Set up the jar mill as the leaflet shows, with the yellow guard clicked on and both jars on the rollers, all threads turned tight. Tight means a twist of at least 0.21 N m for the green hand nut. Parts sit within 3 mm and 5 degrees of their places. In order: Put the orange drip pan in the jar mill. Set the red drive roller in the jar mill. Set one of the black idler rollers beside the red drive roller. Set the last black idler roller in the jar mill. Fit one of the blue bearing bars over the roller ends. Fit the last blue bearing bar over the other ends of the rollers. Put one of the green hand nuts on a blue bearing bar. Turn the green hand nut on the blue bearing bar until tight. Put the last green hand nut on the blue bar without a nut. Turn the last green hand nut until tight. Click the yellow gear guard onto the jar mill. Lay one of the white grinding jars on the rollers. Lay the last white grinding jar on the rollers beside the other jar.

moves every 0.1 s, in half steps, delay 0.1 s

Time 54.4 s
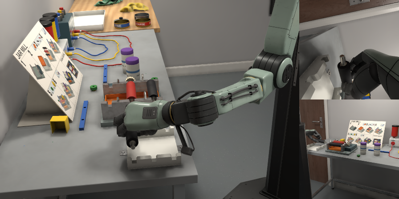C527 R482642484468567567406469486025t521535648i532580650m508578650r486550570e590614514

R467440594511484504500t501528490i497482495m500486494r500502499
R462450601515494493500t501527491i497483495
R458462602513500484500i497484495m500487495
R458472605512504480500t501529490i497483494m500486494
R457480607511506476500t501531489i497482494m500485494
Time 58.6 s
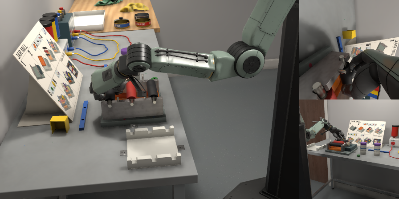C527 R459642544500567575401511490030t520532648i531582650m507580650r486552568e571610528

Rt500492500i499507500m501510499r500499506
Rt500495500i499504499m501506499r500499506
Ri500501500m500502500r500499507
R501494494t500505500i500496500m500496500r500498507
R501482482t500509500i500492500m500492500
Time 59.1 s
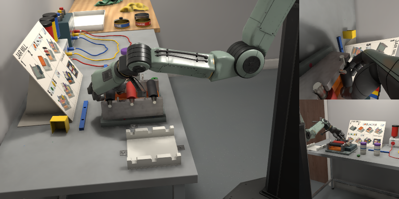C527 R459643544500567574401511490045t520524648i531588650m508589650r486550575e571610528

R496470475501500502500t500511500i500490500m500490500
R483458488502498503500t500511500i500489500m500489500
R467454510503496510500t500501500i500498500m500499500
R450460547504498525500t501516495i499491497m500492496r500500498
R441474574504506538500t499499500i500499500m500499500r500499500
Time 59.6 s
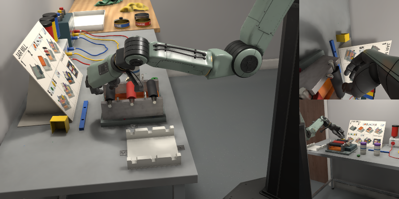C527 R455634542496566575401507488020t520537649i531576650m508576650r486549580e569609526

R437488585500520538500t499500501i500497501m500497501r500500501
R439502581490532533500t499496502m500499502r500500501
R446518573480536526500t501507498i499496499m500496499r500500499
R455532563472536517500t503528490i498486495m499487494r500500497
R470540549465534510500t500500501i501500500m500499500r501500500
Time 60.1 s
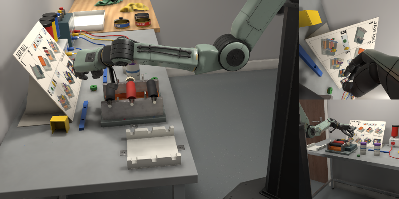C527 R439632563492568573403477511012t520541648i530572650m508572650r486548580e559604531

R483544536462530507500t500502500i500498500m500498500r500500499
R490550526467522503500t499488504i501505502m501506503r500500502
R495546517474514500500
R498528507486506498500r500500501
R500510503
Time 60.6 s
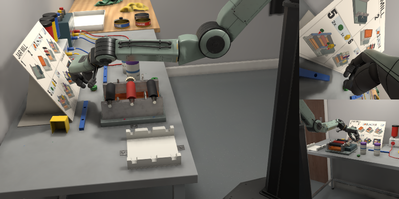C527 R435646571505587550411482541008t520543648i531570650m508571649r487548580e547595536

hold
Rt500499500
R500500500
R500502500
R500502500
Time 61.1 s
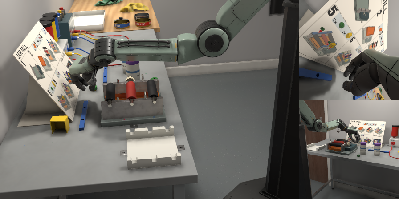C527 R435647571505587548411483542012t519541649i531571650m508572650r487548580e546595536

R500502500
hold
R500502500
hold
R502504499
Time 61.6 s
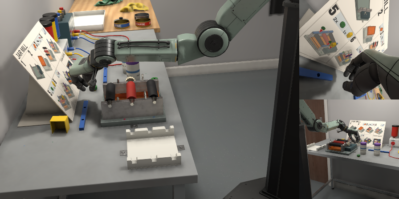C527 R434648572505587548411483541012t519540649i531571650m508572650r487548580e546595536

R502512499
R501516502
R501508502
R500502500
hold
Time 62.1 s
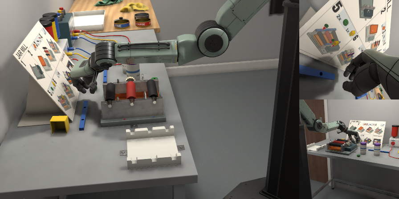C527 R435650572505587548411483542012t519540649i531571650m508572650r487548580e546595537

hold
R506516501498500501500
R510532503
R508536504
R503526500
R502516493
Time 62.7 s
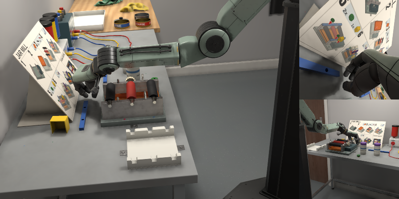C527 R436656572505588548411483542012t519540649i531571650m508572650r487548580e547596537

R502508483
R503504472
R503500465
R504500456
R504500453
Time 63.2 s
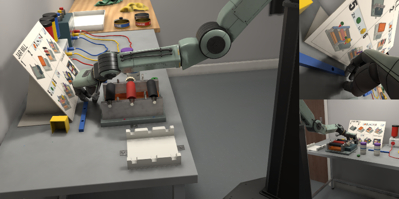C527 R437658567505588548411482542012t519541648i531571650m508572650r487548580e547596534

R504500453
R503500452
R503500452
R504500453t501499501
R504500453
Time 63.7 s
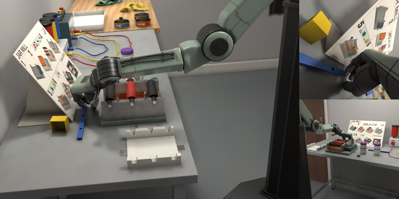C527 R438658553505588548411482542012t519541648i531571650m508572650r487548580e548595529

R504498456
R502482473
R502462493t501500500
R500438500t500501499
R500420500
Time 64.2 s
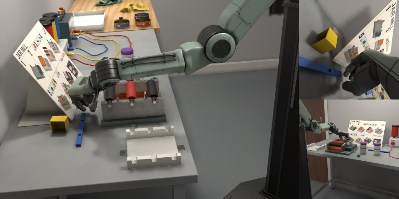C527 R438654545505588548411482542013t520540649i531571650m508572650r487548580e549596525

R502410499
R500414497
R499434498
R500456500
R500478500
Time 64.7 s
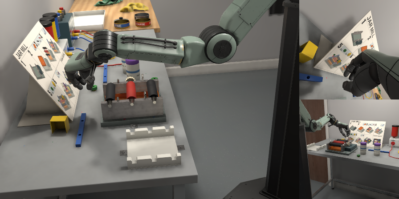C527 R439632544504588547411482542011t520541648i531571650m508572650r487548580e549596525

hold
hold
Ri500501500
Rt499494502i499508502m499496497
Rt499478504i498525504m498484483
Rt499460502i493541501m499480461
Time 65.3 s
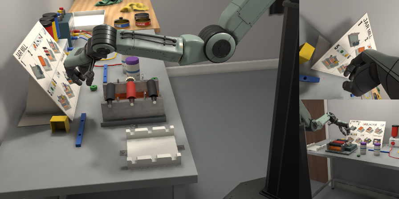C527 R438629544505588548411482542014t520540649i531574651m508571649r487548580e548595525

Rt500456497i494542496m500488452
Rt501468495i492527494m501499462
Ri494512496m501502480
hold
hold
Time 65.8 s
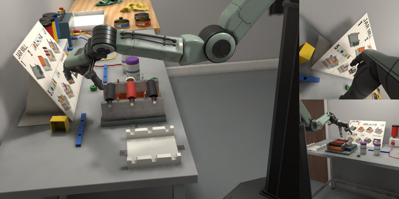C527 R438629544505588548411482542081t520489648i521624649m508553592r487548580e548595525

hold
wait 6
R501492479503494500500t500508501i500491502
R499484457507490499500t500511501i500487502
R500484449514486502500t500513501i500486501
R502490450519482508500t500511500i500489500
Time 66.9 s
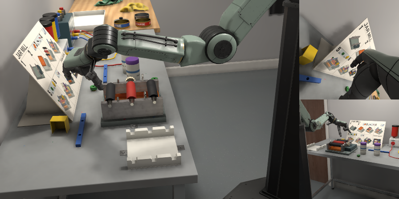C527 R438628540503587550409482538071t520494649i519616650m508553589r487548580e549595523

R504500451520480510500t500511500i500490500
R503504449522480508500t500509499i500490494
R501508446521480507500t500510494i501490489
R503518442518480506500t501511486i502491484
R503526439514480502500t501510483i502491486
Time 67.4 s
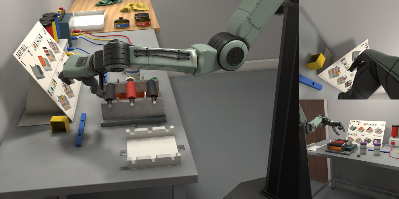C527 R438627526487575565406470516044t520512647i520597644m508553589r487548580e556600517

R502532438510480497500t502508486i502491492
R500538442505482493500t501508493i501491497
R499542450501486492500t501509498
R497548454498490484500t500509499i501495500
R496552460494494479500i500497500
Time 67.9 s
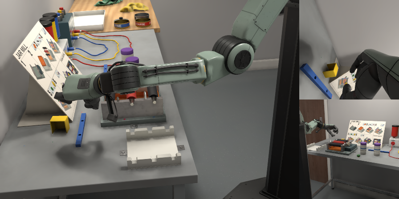C527 R438636510478570568404472497021t522527629i523582630m508553589r487548580e559600512

R495554468491496476500t500499499i500498499
R495558478491496476500t501508496i502488495m500500497r500500498
R495552491495496484500t500498500i500499500m500499500r500501500
R498542501497496492500t500500501i500501501m500500501r500500501
R500524503499496498500t500498502i499506503m500500502r500500501
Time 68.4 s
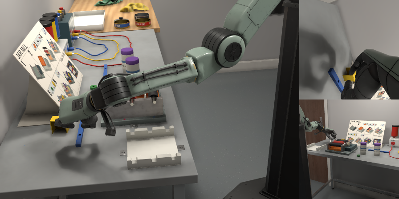C527 R437651502489576564401491494008t523536626i524573628m508553588r487548579e550592508

hold
hold
R497510510
R495522519
R494528525
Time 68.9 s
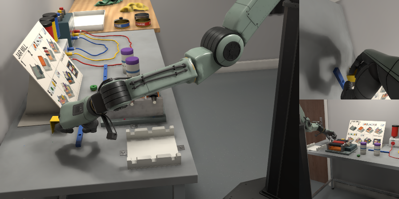C527 R437655503489576563401492492013t523534628i523579631m508553590r487548580e550592508

R494526525
R496522521
R498516514
hold
hold
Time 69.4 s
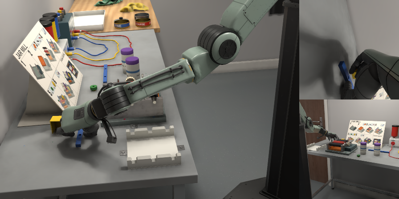C527 R436662509489577563401492492013t523534628i523579631m508553590r487548580e548591510

R500500500
hold
Rt500501500i500498500
Rt500505500i501495500
hold
Ri501495500
Ri500495500
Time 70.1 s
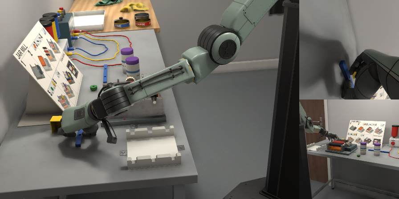C527 R436662510489577563401492492007t523538628i524575631m508553590r487548580e548591511

Ri500495500
Rt499502500i500495500
Rt500501499i500497498m500500499
Rt501508496i502492495m500500497r500500497
Rt502514493i503487492m500500496r500500496
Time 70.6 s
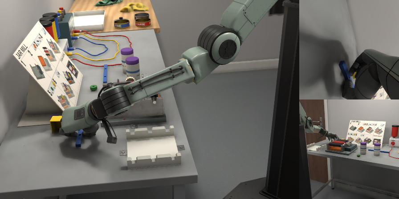C527 R436662510489577563401492492004t522538628i524570631m508553589r487548580e548591511

Rt502515493i503487492m500500496
Rt502516493i503484492m500500496r500500497
Rm500500496r500500497
Ri502484491m500500496r500500497
Rm500500496r500501497
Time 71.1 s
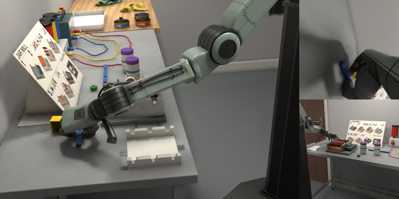C527 R436662510489577563401492492002t522540628i525569631m508553582r487549574e548591511

R500496500m500500496r500501497
R500478500
R500458500500496500500m500501497r500501497
R504448502505486503500
R509446505511478507500
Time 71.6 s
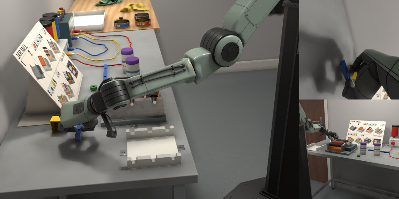C527 R436656510487576563401492489003t522540628i524569631m508553577r487550569e550594512

R512444509517472509500r500502498
R516438513526468510500
R524438521528470506500
R529438531525476496500
R534442540520480487500
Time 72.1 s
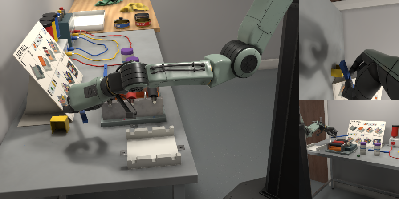C527 R440639514464562570408491461003t522540628i524569631m508554576r487552567e566606519

R541448549517484479500
R547456557513484474500
R552464566508482471500
R558472574504478469500
R562480579499474470500
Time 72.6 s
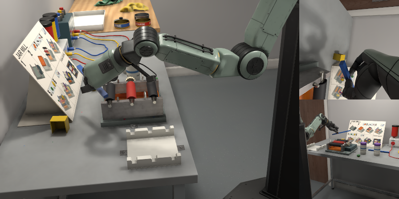C527 R452626529464561570418515445003t522540628i524569631m508554576r487552567e574611527

R562490576493468472500
R557496570490464477500
R549500563485462484500
R545502557481462489500
R540506555481460492500
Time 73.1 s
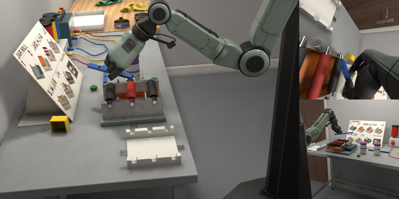C527 R468624547455574550446522419003t522540628i524569631m508554576r487552567e580614539

R538508552478458495500
R537510550476458499500
R534512550474458500500
R534514550474456503500
R535518551475456504500
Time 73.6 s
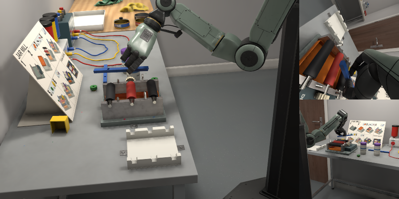C527 R478627558442581512484503401003t522540628i524569631m508554576r487552567e582614550

R531520546480464503500
R525522539487478500500
R519520524494488499500
R509508511499496498500
hold
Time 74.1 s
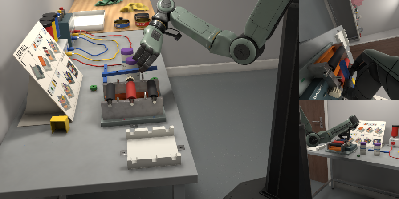C527 R484632567440579487508490401003t522540628i524569631m508554576r487552567e581612559

R500500500
hold
R499504498500500497500
R499508498501500494500
R499512498501500492500
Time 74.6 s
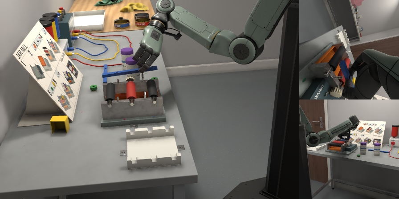C527 R484632567441580488508491401003t522540628i524569631m508554576r487552567e580612560

R498512501501500492500
R498510501501500494500
R503508500
R503506500
R501504502
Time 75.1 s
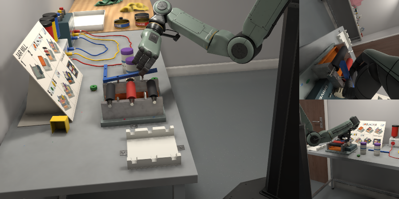C527 R484635567446583488507491401003t522540628i524569631m508554576r487552567e579611560

R498502501
hold
R497502500
R498502497
R501502494
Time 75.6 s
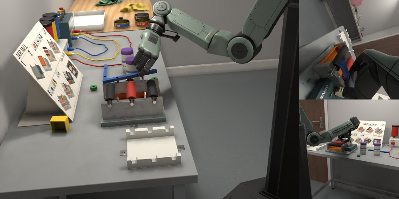C527 R484636567446583488507491401003t522540628i524569631m508554576r487552567e578611560

R502502496
R504502499t503516492
R504502502
R503502500
R501502502500500503500
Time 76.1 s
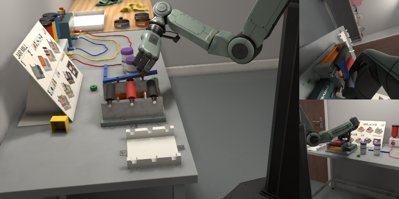C527 R484637567446583488507491401003t522540628i524569631m508554576r487552567e579611560

R500502500
R500502500
hold
hold
hold
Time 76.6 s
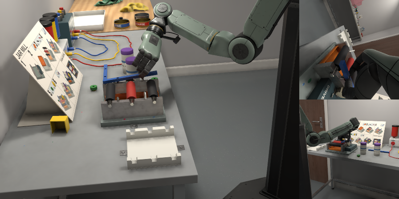C527 R484637567445582488508491401003t523540628i524569631m508554576r487552567e579612560

R502506499499498506500
R503512500500498510500
R503514500500498510500
R500514500499500508500
R500514500501500507500
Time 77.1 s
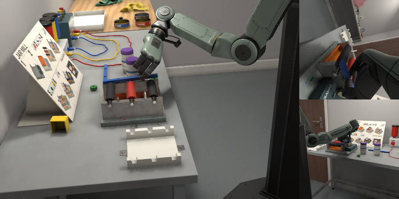C527 R484640567440579487510491401003t523540628i524569631m508554576r487552567e581613559

R502514499501500507500
R502508499
hold
hold
Rt502512494i502488493
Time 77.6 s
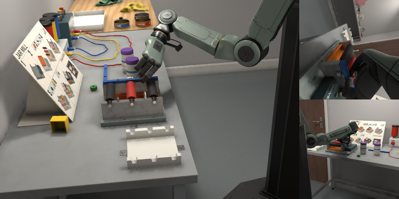C527 R484641567436576487510491401003t523540628i524569631m508554576r487552567e584614558

R500502500t501504498i501496498
Rt500499500i501500500
Ri500501500
Rt500499500
Rt500499500i499501500
Rt500497500i499503500
Rt500493501i499509500m500499504r500498504
R500500500t500494500i499508499m500499508r500498506
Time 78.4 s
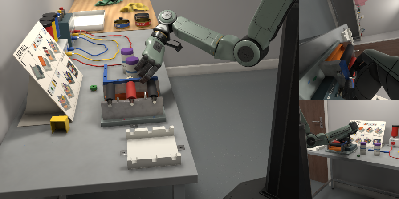C527 R484642567437576487510491401008t522536628i524573631m508554576r487552567e584614558

Rt500500501i500502499m500498509r500499506
R501488502t500501500i500501500m500500507r500499507
R505468503t500502500m500500505r500499506
R500450513501510502500r500498505
R488444527502526503500m500500502
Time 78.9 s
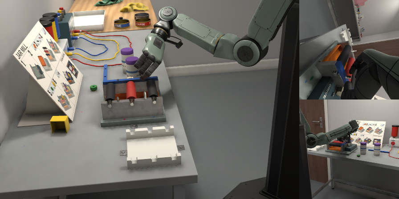C527 R485637568436576488508492401013t522533629i523579631m508552588r487549578e583613558

R476450537505538509500
R468462543507546515500
R458470553502548519500
R448476566496546521500m500500501
R438482579489546519500
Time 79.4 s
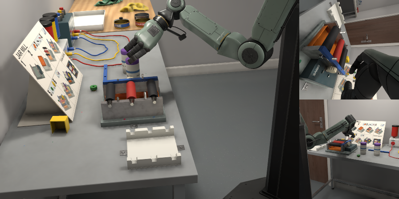C527 R476625581429569516471492405013t522534629i523579631m508552589r487548579e587615556

R431490587482544516500
R428502590479544512500
R428518590477544506500
R433530583478544497500
R441540574479544489500
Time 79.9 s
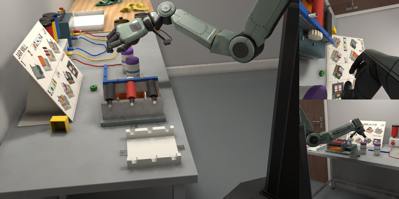C527 R456625606434567532437472428013t522534629i523579631m508552590r487548579e581612562

R452546558481544482500
R461550544483544478500
R468552533486542476500
R474554525490540475500
R480554520490540475500
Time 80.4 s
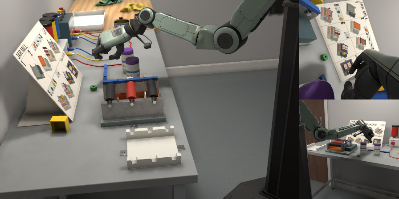C527 R446639620464584540409478464013t522534629i523579631m508552590r487548579e567604567

R482556516490540475500
R487552513495532481500
R493546508500520490500
R500532503
R503514500500502497500
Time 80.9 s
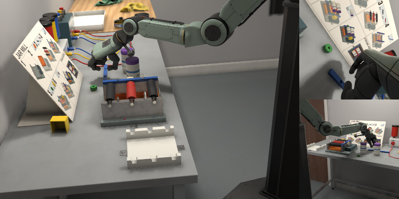C527 R443653624489590542401492492013t522534629i523579631m508552590r487548579e556597568

R502504499
R499500498500500500500
R500500500
R499508506
R497520510
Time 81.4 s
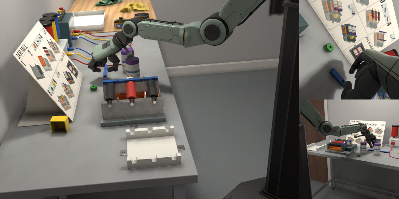C527 R444654624490590541401493492013t522534629i523579631m508552590r487548579e555596568

R496530514
R495534517501500502500
R497530512
R497520510
R499510506
